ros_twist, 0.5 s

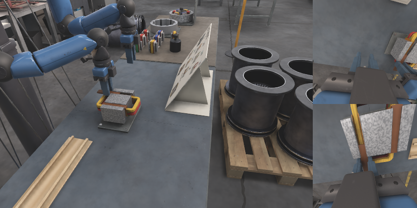R 341 -23 100, 0 0 -100, -14 -99 0, 20. L 414 148 167, 0 0 -100, -13 -99 0, 25. Base. Camera 640 -744 583, -10 79 -60, 99 11 -3

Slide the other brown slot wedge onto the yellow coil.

right_twist: {linear: {x: 0.002, y: 0.000, z: -0.001}, angular: {x: 0.00, y: 0.00, z: 0.00}}
right_gripper: {position: 0.035}
left_twist: {linear: {x: 0.000, y: 0.000, z: 0.000}, angular: {x: 0.00, y: 0.00, z: 0.00}}
left_gripper: {position: 0.025}
cmd_vel: {linear: {x: 0.000, y: 0.000}, angular: {z: 0.000}}
